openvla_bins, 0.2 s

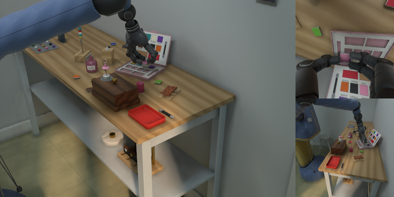R -9 -169 1649, 30 73 62, -80 -16 58, 20, tips 0 -22 158, 15 21 160, -15 21 160. Base. Camera 717, -3 -87 -49

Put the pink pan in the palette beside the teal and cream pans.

110 125 148 112 114 151 9 128 128 128 128 128 128 128 128 128 128 128 128
